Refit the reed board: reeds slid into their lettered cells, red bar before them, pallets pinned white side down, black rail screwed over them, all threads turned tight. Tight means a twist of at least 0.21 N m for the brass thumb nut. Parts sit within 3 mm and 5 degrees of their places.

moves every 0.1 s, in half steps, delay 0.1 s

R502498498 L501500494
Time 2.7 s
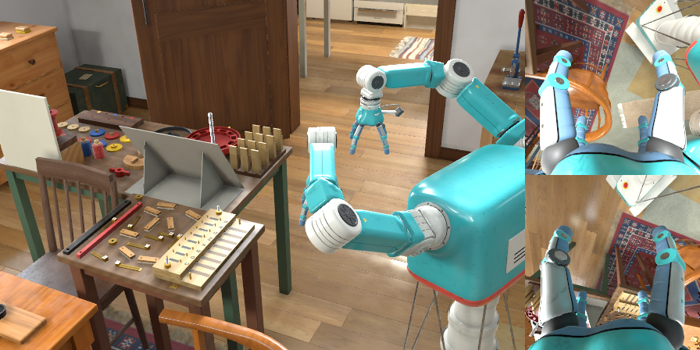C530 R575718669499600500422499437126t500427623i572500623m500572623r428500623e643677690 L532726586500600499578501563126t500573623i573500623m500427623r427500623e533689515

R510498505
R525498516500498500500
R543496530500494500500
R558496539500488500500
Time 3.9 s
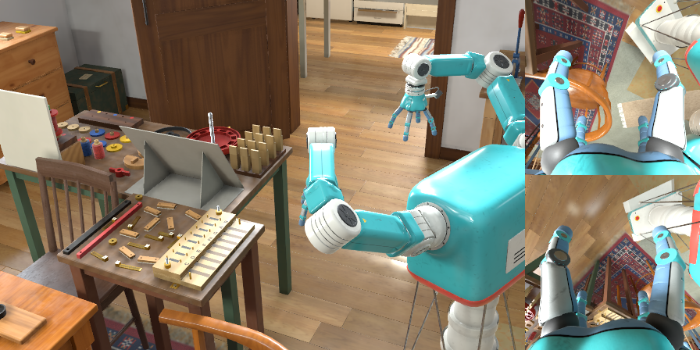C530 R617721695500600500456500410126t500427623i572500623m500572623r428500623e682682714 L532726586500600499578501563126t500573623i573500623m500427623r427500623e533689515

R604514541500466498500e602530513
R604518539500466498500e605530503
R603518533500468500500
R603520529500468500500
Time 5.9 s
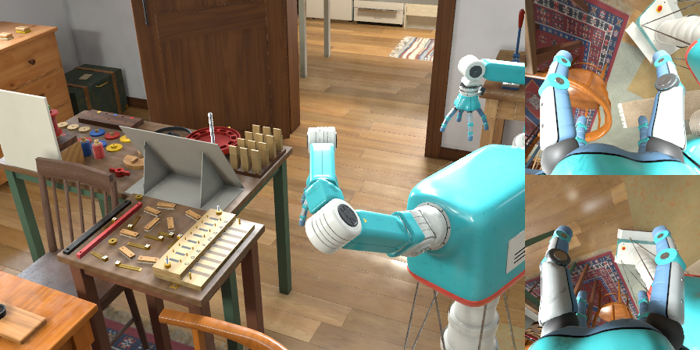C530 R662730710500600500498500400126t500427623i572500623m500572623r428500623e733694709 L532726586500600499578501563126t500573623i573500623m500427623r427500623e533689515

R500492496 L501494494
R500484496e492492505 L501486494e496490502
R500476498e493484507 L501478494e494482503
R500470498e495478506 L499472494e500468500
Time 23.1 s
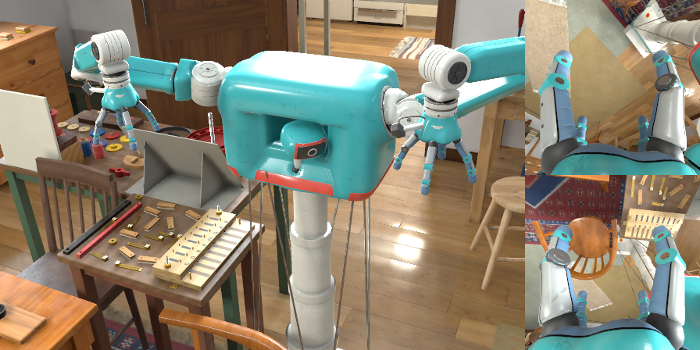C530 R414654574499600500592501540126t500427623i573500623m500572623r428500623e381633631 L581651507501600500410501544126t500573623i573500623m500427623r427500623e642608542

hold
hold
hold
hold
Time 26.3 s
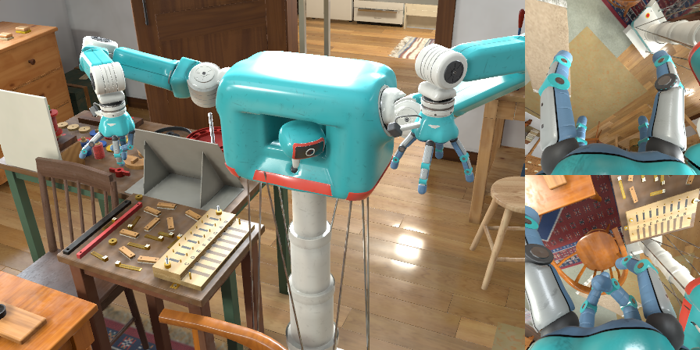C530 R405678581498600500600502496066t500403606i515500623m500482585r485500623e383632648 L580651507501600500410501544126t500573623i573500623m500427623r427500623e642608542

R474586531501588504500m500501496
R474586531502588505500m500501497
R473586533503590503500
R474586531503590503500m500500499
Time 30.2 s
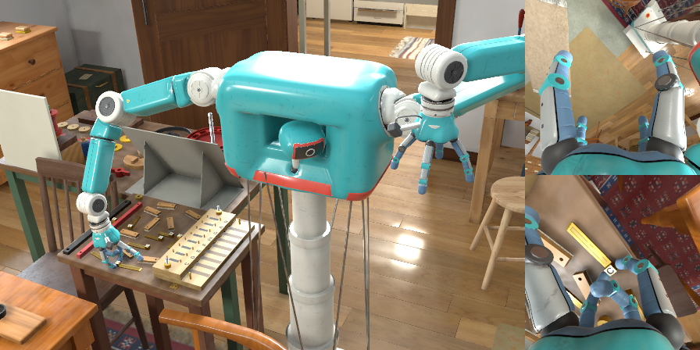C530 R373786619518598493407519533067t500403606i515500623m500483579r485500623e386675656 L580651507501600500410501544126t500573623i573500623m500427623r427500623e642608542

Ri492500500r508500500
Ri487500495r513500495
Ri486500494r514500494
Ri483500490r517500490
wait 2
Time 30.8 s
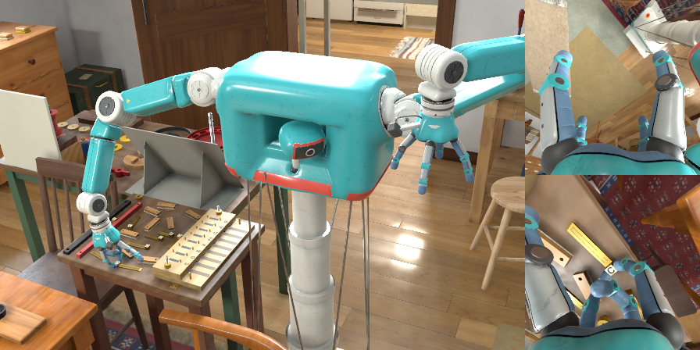C530 R373786619518598493407519532067t500403606i511500623m500483579r489500624e386675656 L580651507501600500410501544126t500573623i573500623m500427623r427500623e642608542

hold
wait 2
R500478500
R500452500
R503424499500496500500
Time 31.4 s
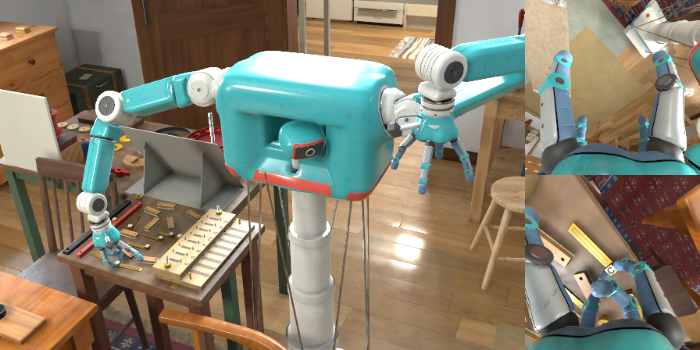C530 R373785619518598493407519532067t500403606i511500623m500483579r489500623e386674656 L580651507501600500410501544126t500573623i573500623m500427623r427500623e642608542

R512412496499486497500
R534430489498464495500
R557458482499442491500
R570482476500426489500
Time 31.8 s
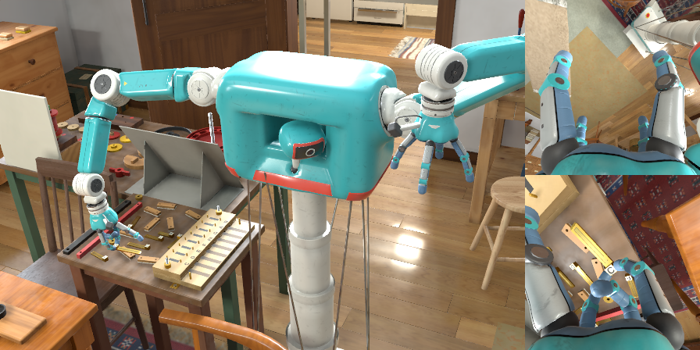C530 R377768618520598495404520520067t500403606i511500623m500483579r489500623e384659660 L580651507501600500410501544126t500573623i573500623m500427623r427500623e642608542

R573496475501418490500
R575502474504414489500e491520465
R577502474504412489500
R575502474506414489500
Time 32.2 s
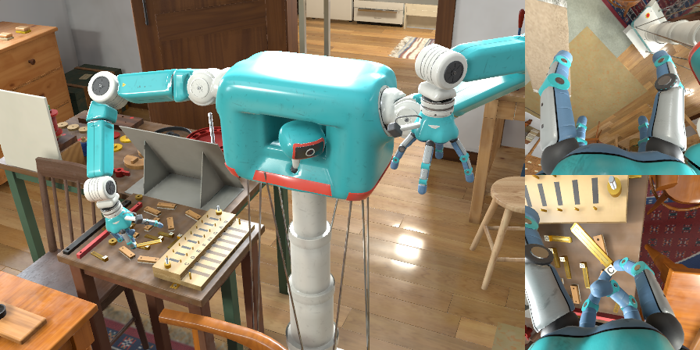C530 R393765613525596511411528463067t500403606i511500623m500483579r489500623e383662655 L580651507501600500410501544126t500573623i573500623m500427623r427500623e642608542

R577504474508414490500
R577502474509414493500
R577502474510414495500
R577502474510414497500
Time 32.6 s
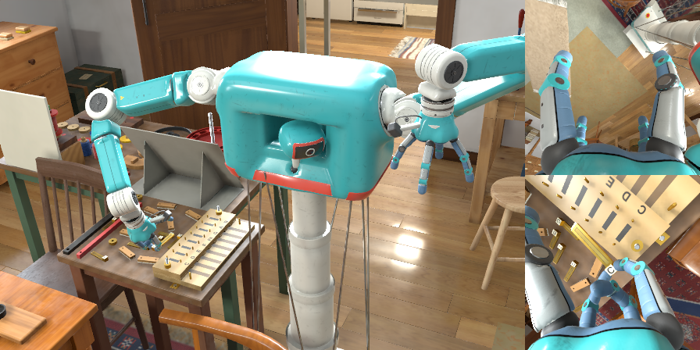C530 R409765608518593531454536419067t500403606i511500623m500483579r489500623e383671644 L580651507501600500410501544126t500573623i573500623m500427623r427500623e642608542

R579502475511414498500
R579502475513414500500e523554404
R578502477512416502500e532550397
R580502478509414503500
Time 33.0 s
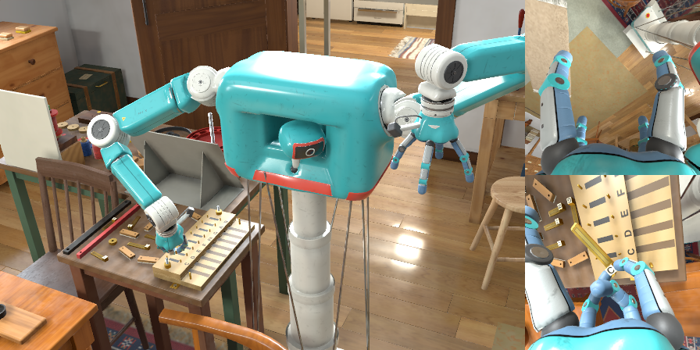C530 R425765602494590543512544411067t500403606i511500623m500483579r489500623e386684626 L580651507501600500410501544126t500573623i573500623m500427623r427500623e642608542

R580502478509414505500
R582502478508416507500e571542389
R582508478508420507500e585520369
R568530482506440506500e584510388
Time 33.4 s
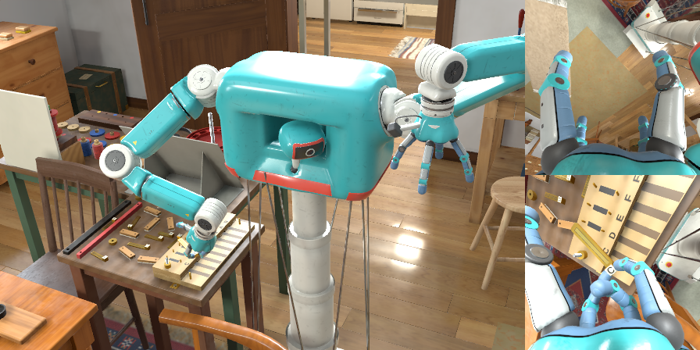C530 R442765597464586536561551439067t500403606i511500623m500483579r489500623e399695603 L580651507501600500410501544126t500573623i573500623m500427623r427500623e642608542

R548550485502464505500e571520438
R527556495502484501500
R510548501500496500500
R502528501
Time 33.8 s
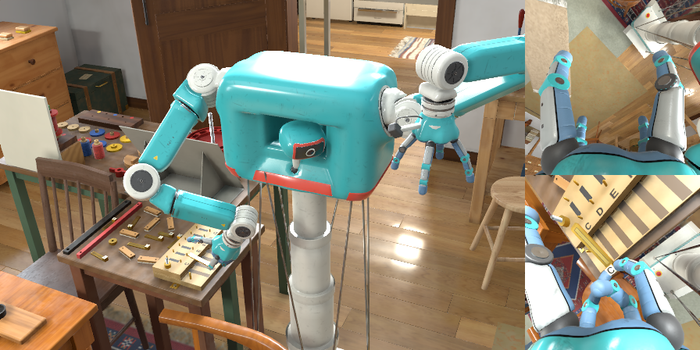C530 R453774594451583525575555463067t500403606i511500623m500483579r489500623e415699588 L580651506501600500410501544126t500573623i573500623m500427623r427500623e642608542

hold
R500502500
hold
hold
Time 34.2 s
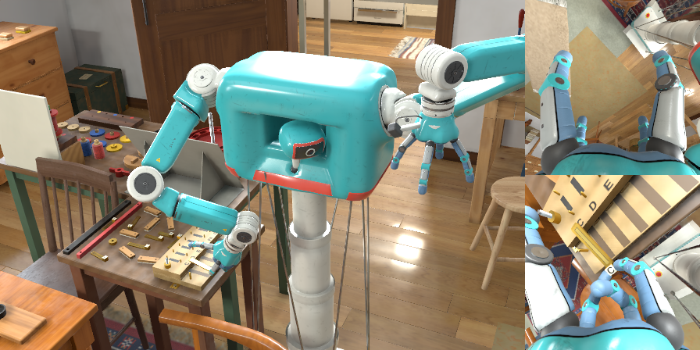C530 R453777593451584524575555463067t500403606i511500623m500483579r489500623e416701588 L580651506501600500410501544126t500573623i573500623m500427623r427500623e642608542

hold
R502502501
hold
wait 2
R499508502495500490500
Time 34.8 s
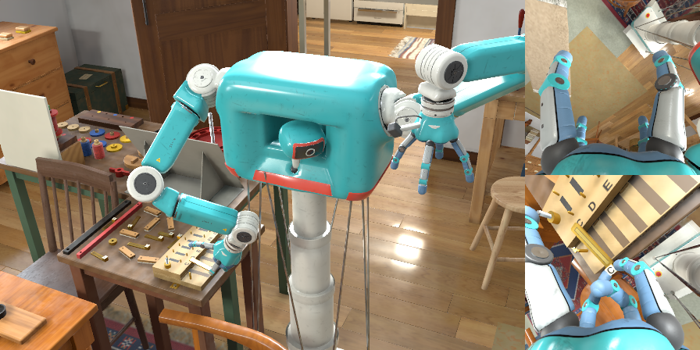C530 R453777594451584524575555463067t500403606i511500623m500483579r489500623e416701588 L580651507501600500410501544126t500573623i573500623m500427623r427500623e642608542

R499516502490500480500
R497518503488500474500
R497516503489500473500
R497514501488500474500
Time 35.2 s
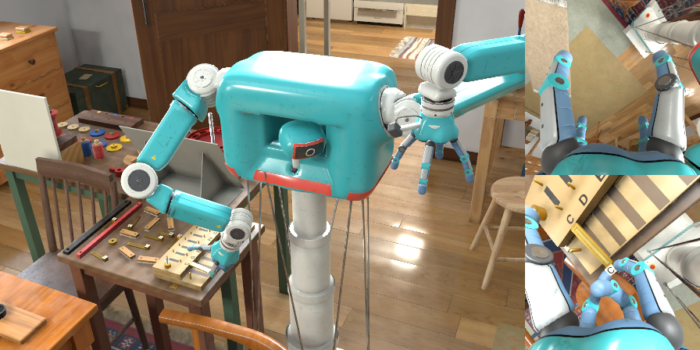C530 R453780594462590519581543460067t500403606i511500623m500483579r489500623e410699592 L580651507501600500410501544126t500573623i573500623m500427623r427500623e642608542

R497514501488500479500
R492510506494500487500
R485506507498500495500
R477502511
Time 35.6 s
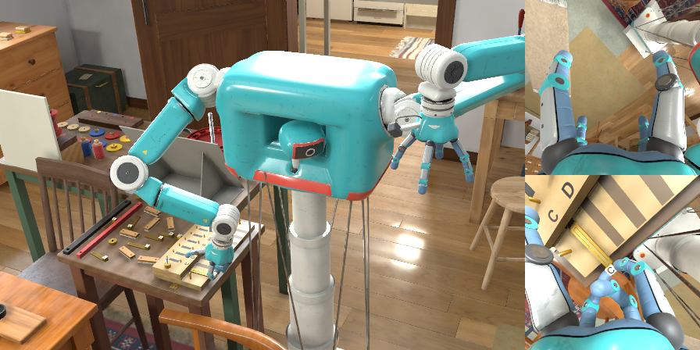C530 R452782594476596512586527457067t500403606i511500623m500483579r489500623e403697598 L580651507501600500410501544126t500573623i573500623m500427623r427500623e642608542

R471502515
R466504518491500501500
R465504520482500502500
R465502521478500503500
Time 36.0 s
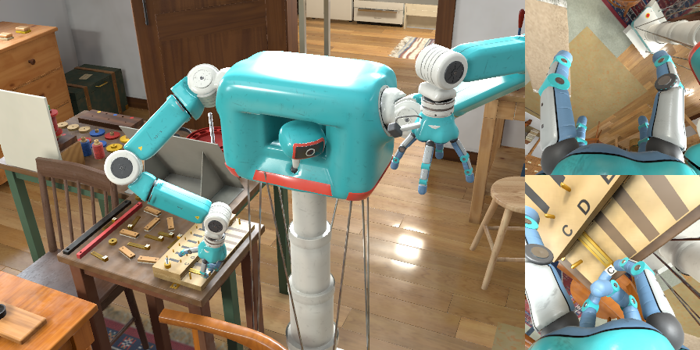C530 R446782597476597509586525457067t500403606i511500623m500483579r489500623e399694603 L580651506501600500410501544126t500573623i573500623m500427623r427500623e642608542

R465502521480500502500
R465504520489500500500e477480528
R466504518
R472504513
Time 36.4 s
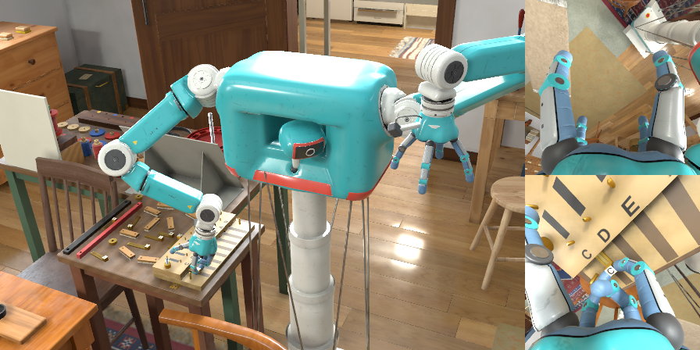C530 R439782601475597497586520454067t500403606i511500623m500483579r489500624e393691611 L580651507501600500410501544126t500573623i573500623m500427623r427500623e642608542

R480504510
R492502506
R500500500
hold
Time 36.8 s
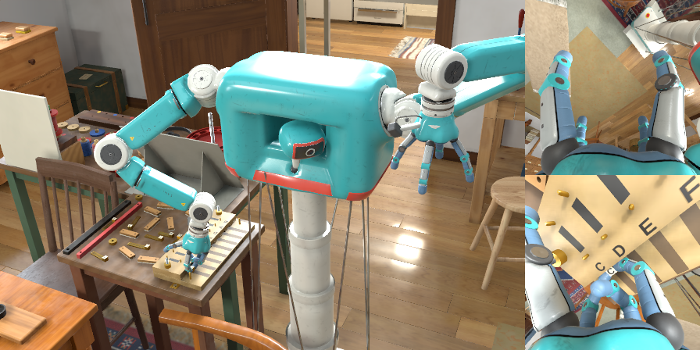C530 R435782603475597497586520454067t500403606i511500623m500483579r488500624e391689613 L580651507501600500410501544126t500573623i573500623m500427623r427500623e642608542

R500500500
hold
hold
Ri501500499r498500500
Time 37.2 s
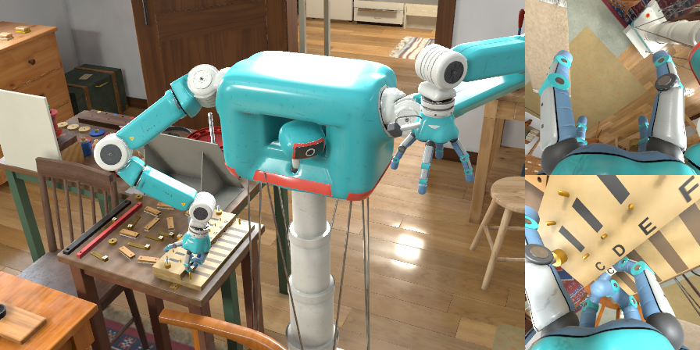C530 R435782603475597497586521454067t500403606i511500623m500483579r488500624e391689613 L580651507501600500410501544126t500573623i573500623m500427623r427500623e642608542

Ri507500500r496500500
Ri508500500r495500500
Ri508500499
Ri502500500r499500500
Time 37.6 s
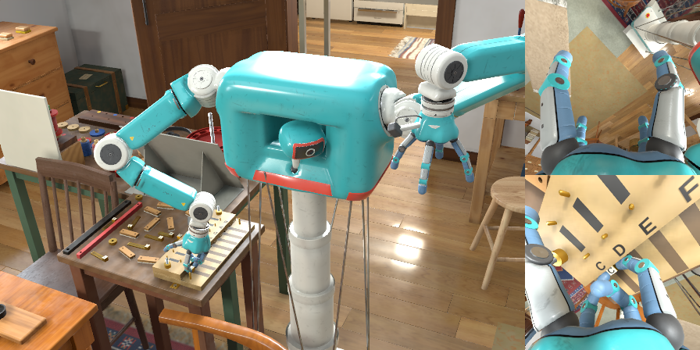C530 R435782603475597497586521454067t500403606i516500623m500483579r485500624e391688613 L580651507501600500410501544126t500573623i573500623m500427623r427500623e642608542

Ri498500500r501500499
hold
hold
hold
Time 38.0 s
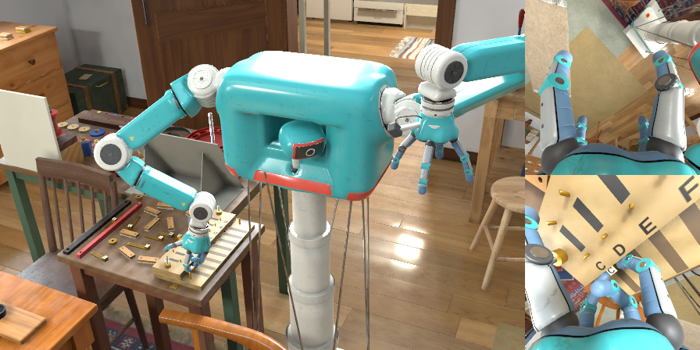C530 R435782603475597497586521454067t500403606i516500623m500483579r485500623e391688613 L580651507501600500410501544126t500573623i573500623m500427623r427500623e642608542

R501478503
R501452504
R495434513
R489430530
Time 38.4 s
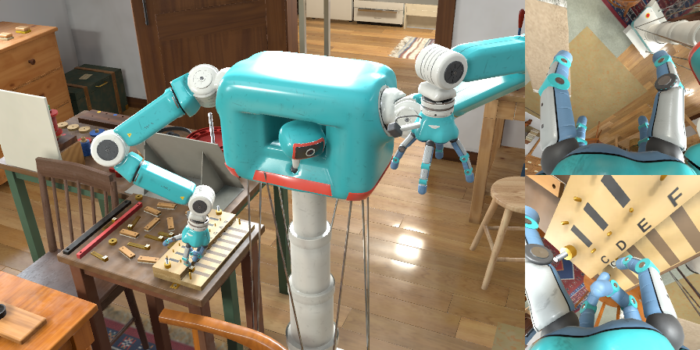C530 R435777603475597497586520454067t500403606i516500623m500483579r485500623e389686614 L580651507501600500410501544126t500573623i573500623m500427623r427500623e642608542

R475452557503502499500e469446546
R460480581505502498500e471448568
R452496600506504496500e474444591
R450502610506504494500e482438617
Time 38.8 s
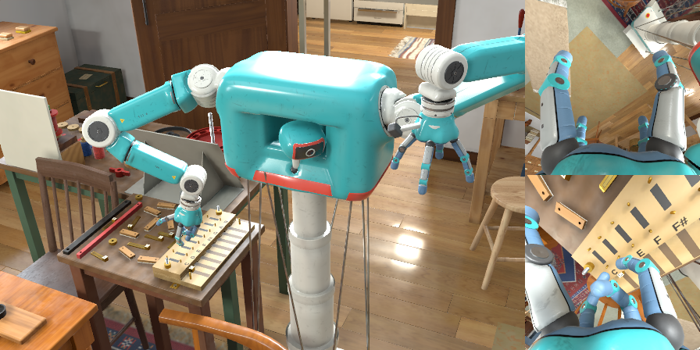C530 R429766617476597499586520453067t500403606i515500623m500483579r485500623e383675624 L580651506501600500410501544126t500573623i573500623m500427623r427500623e642608542

R447502613508504494500e493432623
R445504612508504494500e502426613
R451508602508504494500
R458516587506504496500
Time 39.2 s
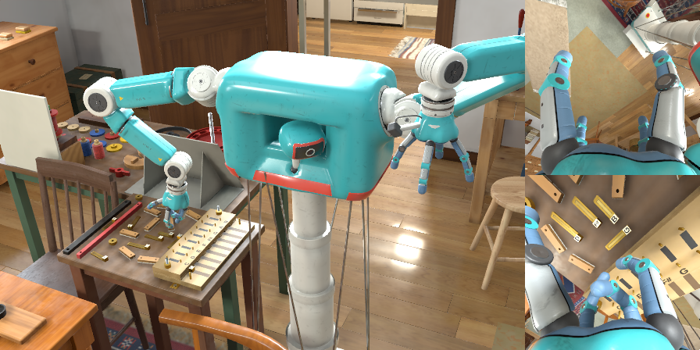C530 R417766642481598506585520451067t500403606i515500623m500483579r485500623e382662648 L580651507501600500410501544126t500573623i573500623m500427623r427500623e642608542

R470544560503502497500e509502529
R484568534503502497500e507540509
R495566515e505548493
R499550504
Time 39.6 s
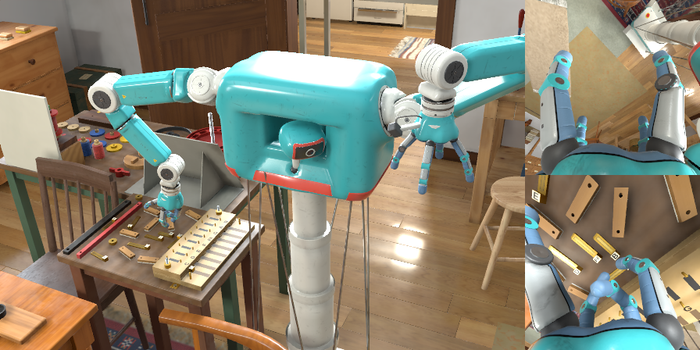C530 R412774653483598508585519451067t500403606i515500623m500483579r485500623e383662655 L580651507501600500410501544126t500573623i573500623m500427623r427500623e642608542

R501528498
hold
hold
hold
R499516502500492500500
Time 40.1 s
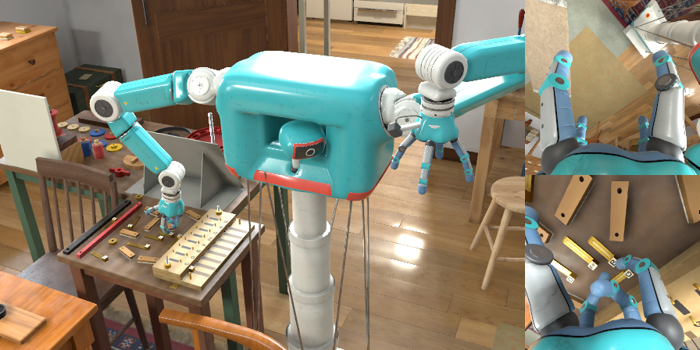C530 R412781653483598509585519450067t500403606i515500623m500483579r485500623e384668653 L580651507501600500410501544126t500573623i573500623m500427623r427500623e642608542

R501528504502484501500
R501530504502486501500
R501526503
R499516502500498500500
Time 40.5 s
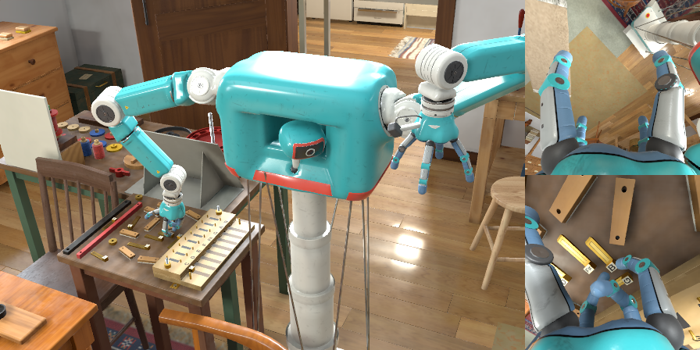C530 R412785654483598508588519458067t500403606i515500623m500483579r485500623e384672652 L580651507501600500410501544126t500573623i573500623m500427623r427500623e642608542

hold
R500502500
hold
Ri492500500r508500500
Ri488500497r512500496
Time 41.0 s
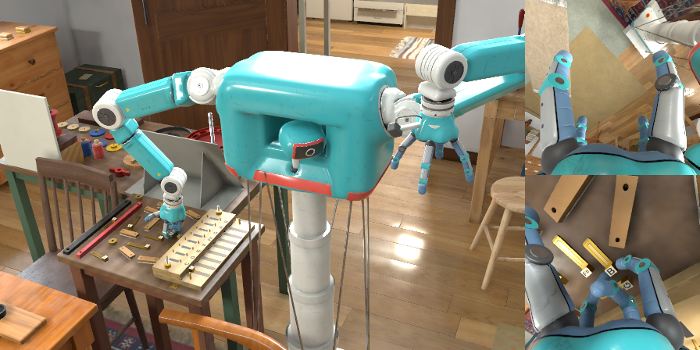C530 R412787654482598508589519458067t500403606i515500623m500483579r485500623e385673652 L580651507501600500410501544126t500573623i573500623m500427623r427500623e642608542

Ri488500496r513500495
Ri485500492r516500491
hold
Ri485500492
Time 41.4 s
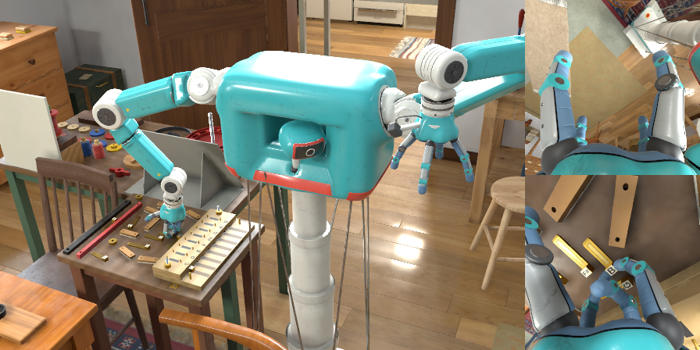C530 R412787654482598508589519458067t500403606i512500623m500483579r489500623e385673652 L580651507501600500410501544126t500573623i573500623m500427623r427500623e642608542

Rr515500492
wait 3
R500480500
R500452500
R502426501
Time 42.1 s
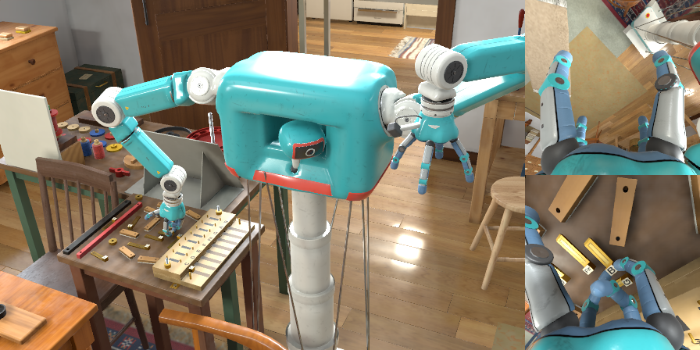C530 R412783654483598508589519458067t500403606i512500623m500483579r489500623e384672652 L580651507501600500410501544126t500573623i573500623m500427623r427500623e642608542

R510412501
R534428499499500502500
R561454496501500503500
R589480495502500505500e503558484
